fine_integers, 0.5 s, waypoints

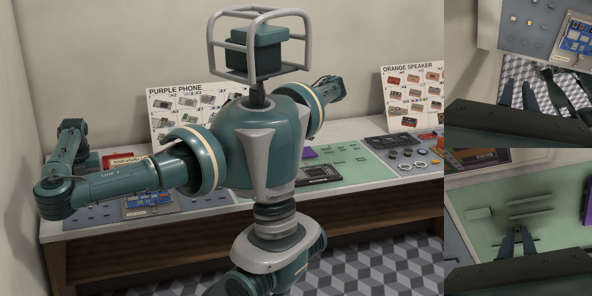R 316 -322 14, 1 1 -100, -44 -90 -1, 17. L 398 332 156, -1 0 -100, -50 -87 0, 18. Base. Camera -716 888 953, 61 -63 -48, -71 -70 1
31618,-32243,1440,-30499,7153,-103,1669,39835,33189,15617,30339,-8055,-145,1829,0,0,0

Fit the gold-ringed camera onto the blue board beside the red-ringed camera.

32134,-32294,4301,-30497,7148,-110,2647,39831,33191,15617,30339,-8055,-144,1829,24,4,-3
